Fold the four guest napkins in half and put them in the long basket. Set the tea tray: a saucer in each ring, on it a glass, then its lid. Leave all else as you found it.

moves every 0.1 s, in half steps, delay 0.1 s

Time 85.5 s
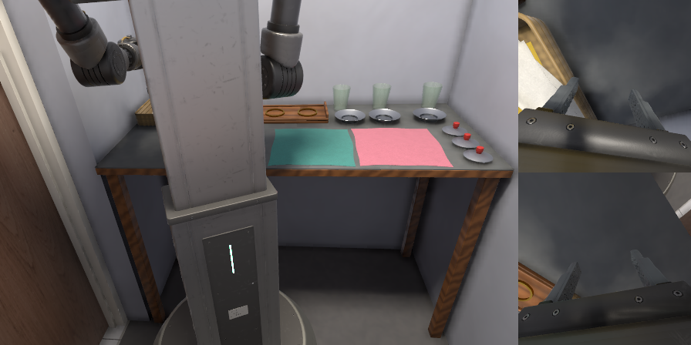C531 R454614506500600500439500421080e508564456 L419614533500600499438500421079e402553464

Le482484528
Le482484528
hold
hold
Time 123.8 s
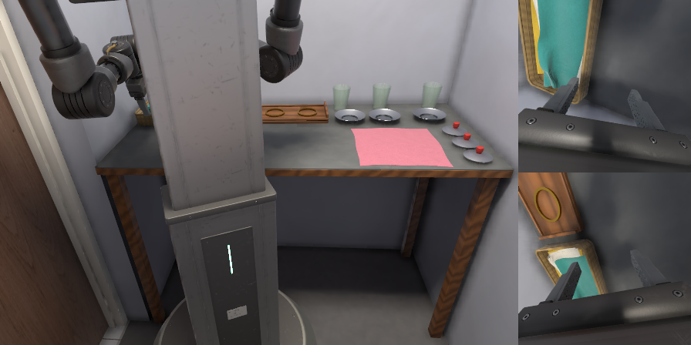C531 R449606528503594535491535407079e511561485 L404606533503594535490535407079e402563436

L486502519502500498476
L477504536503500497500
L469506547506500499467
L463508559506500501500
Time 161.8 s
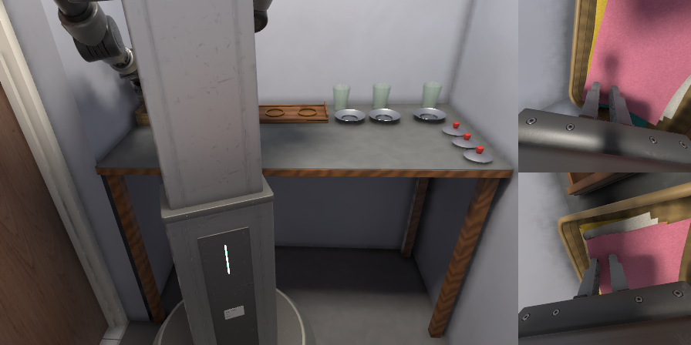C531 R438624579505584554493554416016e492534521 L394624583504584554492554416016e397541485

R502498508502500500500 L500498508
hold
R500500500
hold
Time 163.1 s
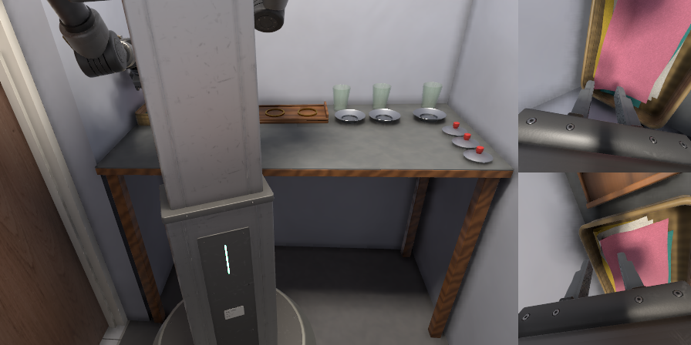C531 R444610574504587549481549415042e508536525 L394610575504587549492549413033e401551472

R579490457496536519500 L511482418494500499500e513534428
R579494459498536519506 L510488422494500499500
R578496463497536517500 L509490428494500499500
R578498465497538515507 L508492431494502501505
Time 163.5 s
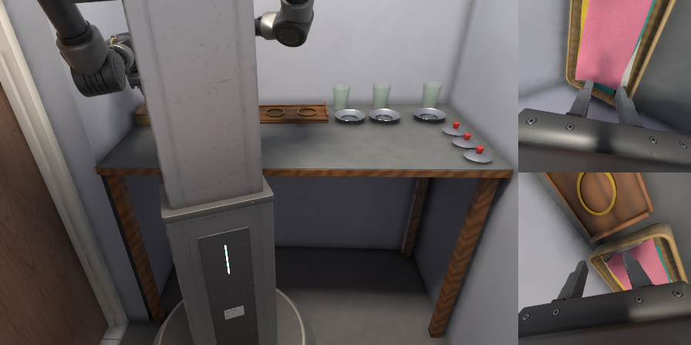C531 R461607565503589546453542422056e529547514 L397605558504589545492545411036e404559455

R577500467497538515500 L507492435
R577500469499538515506 L508496439496500501500
R576500472501538512500 L509496445496500499500
R577500476501538512506 L507496447496500499505
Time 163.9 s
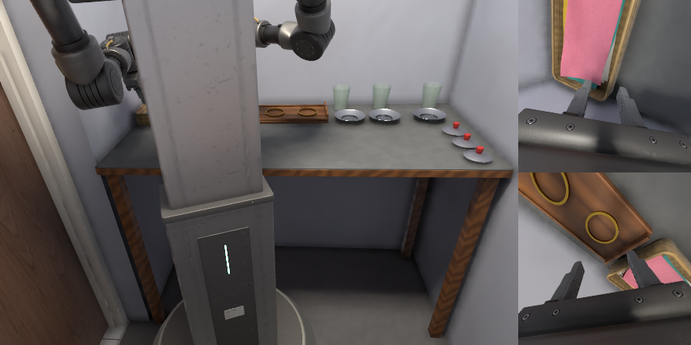C531 R474607560505590544434536434069e537552504 L398603547504590543492543410041e404561446

R573502476499538513500 L506498450496500501500
R573502478499538513505 L504498452496500501500
R573502476501538512500 L505498454496500501500
R575502478502538510506 L505498454496500501504
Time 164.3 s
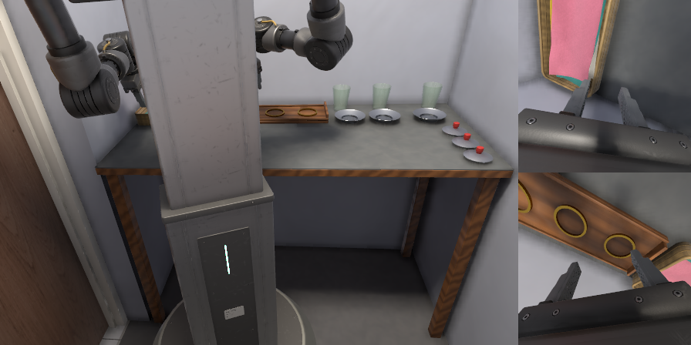C531 R488607555508591541416529453080e545556492 L399603537504591540492541409046e404563438

R575502480500538510500 L505500456496500501500
R574502482500538510505 L505500458
R572502481500538510500 L505500458498500498500
R574502482502538510505 L504500460498500500505
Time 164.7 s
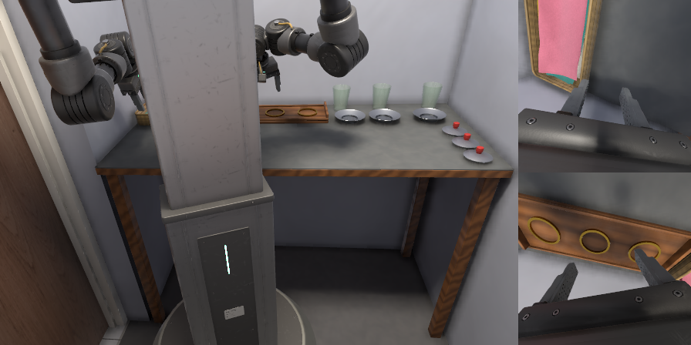C531 R503607551512591539405522476091e552557481 L400602528503592538491538408050e404564431

R576504482502538510500 L504502460496500501500
R576504482502538510505 L504500462496500501500
R574506482502538510500 L505500464
R574506482502540510504 L505500466498500500503
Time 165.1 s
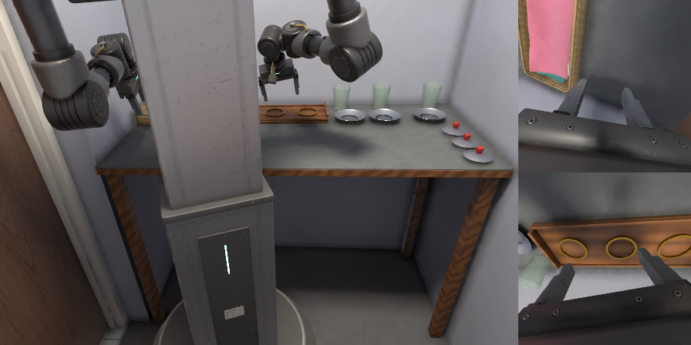C531 R517608548515592536401516501101e557558470 L401602521503593537491537407055e403565424

R576506484502540508500 L504500469498500500500
R578508483502540508503 L504500471
R578508483504538507500e511496465 L502500473498500498500
R578510483504538507500e509496467 L503500475
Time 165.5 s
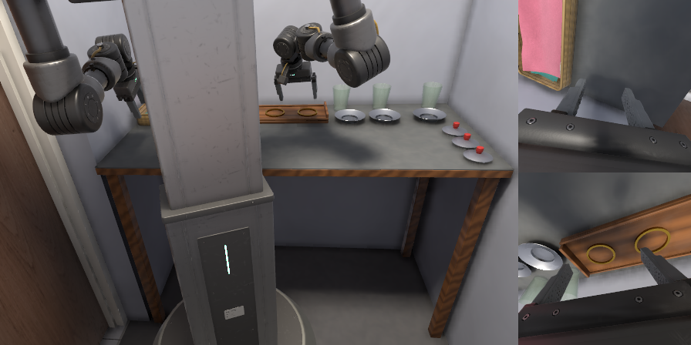C531 R532609545518593533404509527108e559558460 L402602515503593536491536407058e401565419

R583512486501538506500 L502500481498500500500
R583516486501540506500 L503500485498500500503
R583516488501540506500 L500500490
R585518488501540504500
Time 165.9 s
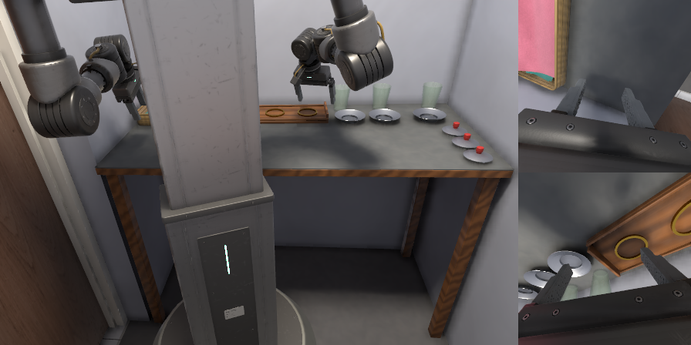C531 R549612541522593529416503554108e558558453 L402602510503594534491534406060e401564415

R581520489501536504500
R574518490503532503500
R560514493503526503500
R544508495500520502500
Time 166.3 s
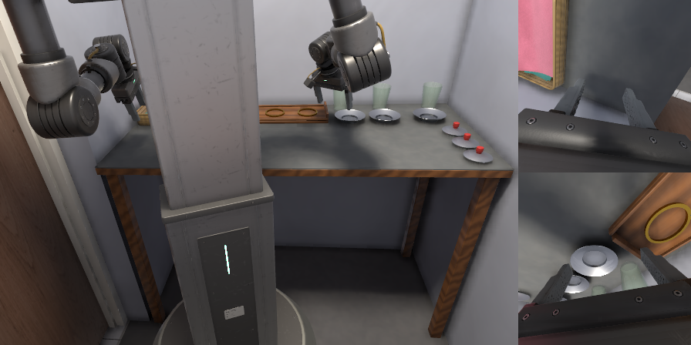C531 R563616540525594524429501570108e557558451 L402602510503594534492534406061e401564415

R522504497
hold
R500500500
hold
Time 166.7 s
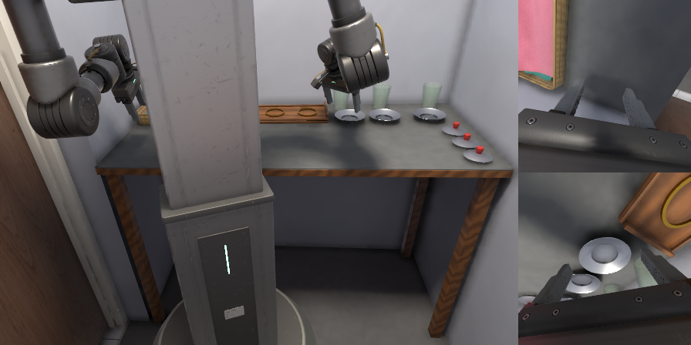C531 R569617539526594522436500576108e557558451 L402602510503594534492534406061e401564415

hold
R505506503500500500495
R509512504
R514518507
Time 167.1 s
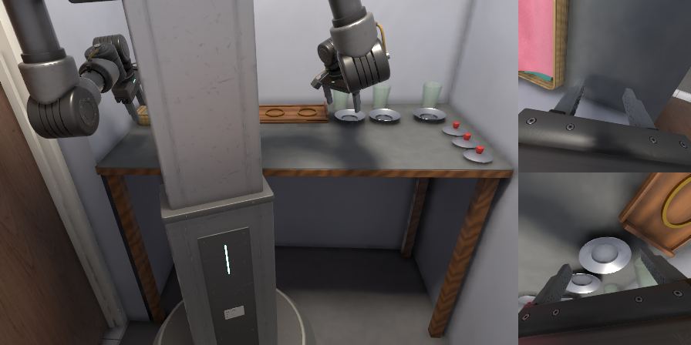C531 R569617539526594522436500576108e557558451 L402602510503594534492534406061e401564415

R514522509500500500507
R517524511
R517524511
R514522509e519492514
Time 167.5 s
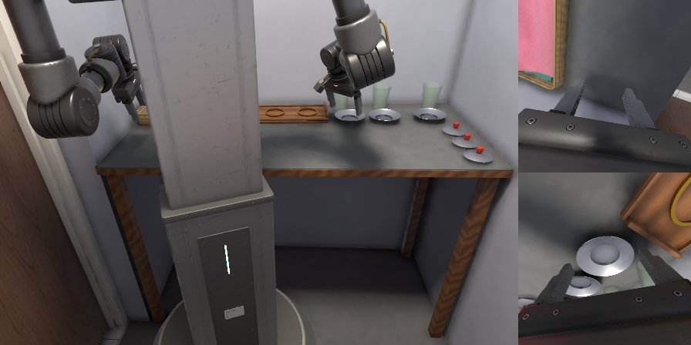C531 R572621541526594522436500577104e560557453 L402602510503594534491534406061e401564415

R512518508500502500500
R509510502
hold
hold
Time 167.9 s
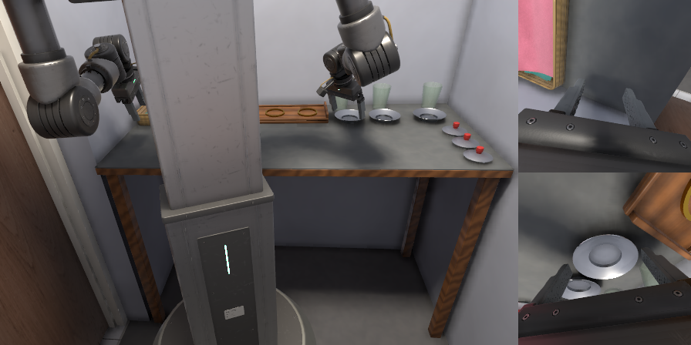C531 R574625542526594522436500577110e563556456 L402602510503594534491534406061e401564415

hold
hold
R500502502
R500506502
R501510504
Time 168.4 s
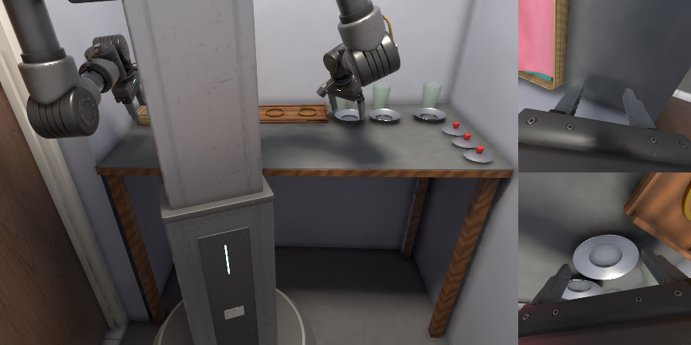C531 R574625542526594522436500577110e563556456 L402602510503594534492534406061e401564415

R503512503500498500500
R503512503
R505510505
R505508505
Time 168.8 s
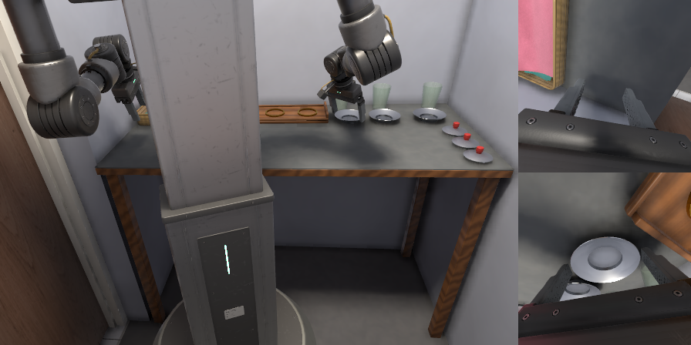C531 R575627543526594522436500576110e564556457 L402602510503594534492534406061e401564415

R508506507
R508506507
R508504509
R508502507
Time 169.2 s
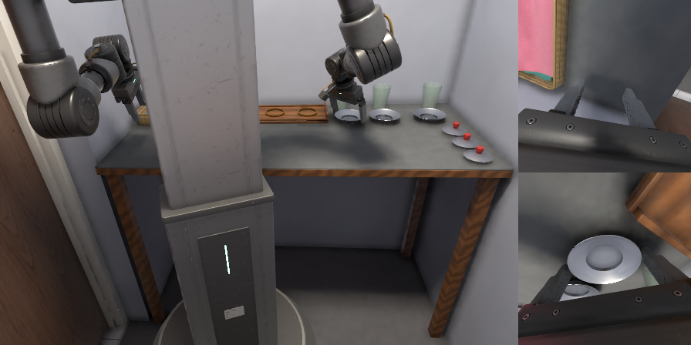C531 R576629544526594522436500576110e564555458 L402602510503594534492534406061e401564415

hold
hold
hold
R500500500500500500490
hold
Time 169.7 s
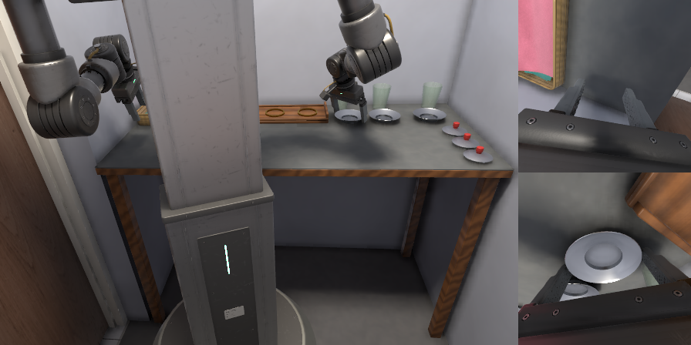C531 R577629545526594522436500576110e565555459 L402602510503594534492534406061e401564415

hold
hold
hold
hold
R500500500500500500490
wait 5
R498484500
R496468501
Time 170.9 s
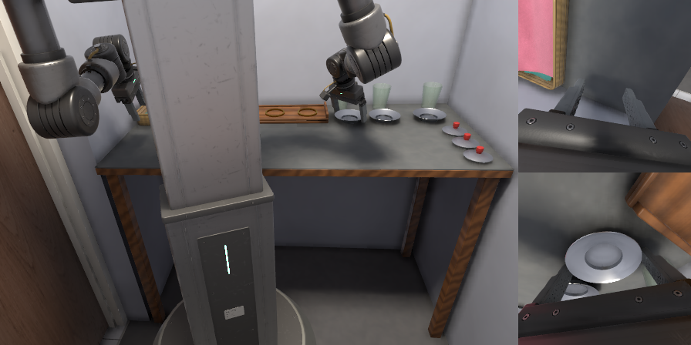C531 R577629545526594522436500576107e565555459 L402602510503594534492534406061e401564415

R486448503
R474440503
R449442509
R428458515
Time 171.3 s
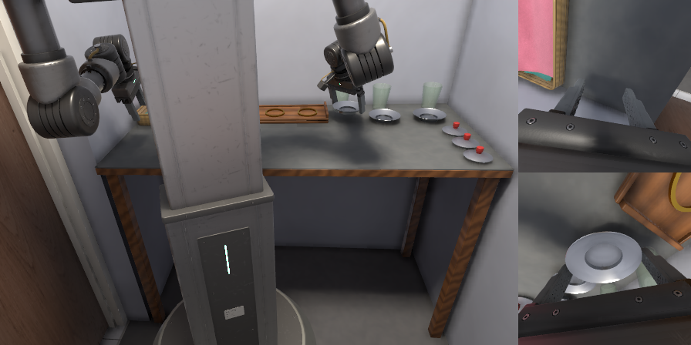C531 R574619545526594522435500576107e561557458 L402602510503594534491534406061e401564415

R410476519
R407490522
R404498520
R404500520
